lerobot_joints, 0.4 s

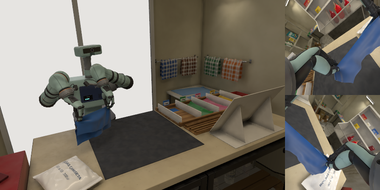R joints 90 34 -27 49 92 -106 30, 666 -169 224, 0 -1 -100, 89 46 0, 0, tips 13 28 105, 18 38 104, 3 36 104. L joints 102 17 -46 58 101 -140 124, 579 -8 222, -6 -3 -100, -92 -37 7, 0, tips 13 -28 104, 18 -38 104, 3 -37 105. Torso joints 303. Base. Camera 1530 -236 589, -87 39 -31, 43 90 -5
{"right_j1.pos": 90.4, "right_j2.pos": 34.1, "right_j3.pos": -26.5, "right_j4.pos": 49.3, "right_j5.pos": 92.2, "right_j6.pos": -105.6, "right_j7.pos": 29.9, "right_grip.pos": 0, "right_thumb_x.pos": 12.6, "right_thumb_y.pos": 27.9, "right_thumb_z.pos": 104.8, "right_index_x.pos": 17.8, "right_index_y.pos": 38.5, "right_index_z.pos": 104.2, "right_middle_x.pos": 3.4, "right_middle_y.pos": 36.4, "right_middle_z.pos": 104.1, "left_j1.pos": 102.1, "left_j2.pos": 16.9, "left_j3.pos": -46.2, "left_j4.pos": 58.3, "left_j5.pos": 101.1, "left_j6.pos": -139.8, "left_j7.pos": 124.1, "left_grip.pos": 0, "left_thumb_x.pos": 13.2, "left_thumb_y.pos": -27.6, "left_thumb_z.pos": 104.1, "left_index_x.pos": 18.2, "left_index_y.pos": -37.6, "left_index_z.pos": 103.9, "left_middle_x.pos": 2.5, "left_middle_y.pos": -36.9, "left_middle_z.pos": 105.1, "t1.pos": 302.9, "forward.pos": 0.0, "left.pos": 0.0, "turn_left.pos": 0.0}

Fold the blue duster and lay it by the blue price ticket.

{"right_j1.pos": 91.9, "right_j2.pos": 34.8, "right_j3.pos": -23.3, "right_j4.pos": 42.1, "right_j5.pos": 96.4, "right_j6.pos": -106.9, "right_j7.pos": 16.9, "right_grip.pos": 1, "right_thumb_x.pos": 14.9, "right_thumb_y.pos": 49.3, "right_thumb_z.pos": 96.6, "right_index_x.pos": 15.7, "right_index_y.pos": 26.6, "right_index_z.pos": 98.6, "right_middle_x.pos": 4.3, "right_middle_y.pos": 31.9, "right_middle_z.pos": 101.3, "left_j1.pos": 108.6, "left_j2.pos": 12.2, "left_j3.pos": -52.3, "left_j4.pos": 51.2, "left_j5.pos": 109.9, "left_j6.pos": -142.1, "left_j7.pos": 135.3, "left_grip.pos": 0, "left_thumb_x.pos": 14.8, "left_thumb_y.pos": -46.5, "left_thumb_z.pos": 97.4, "left_index_x.pos": 15.3, "left_index_y.pos": -26.0, "left_index_z.pos": 98.3, "left_middle_x.pos": 4.6, "left_middle_y.pos": -31.6, "left_middle_z.pos": 101.7, "t1.pos": 302.7, "forward.pos": 0.0, "left.pos": 0.0, "turn_left.pos": 0.0}
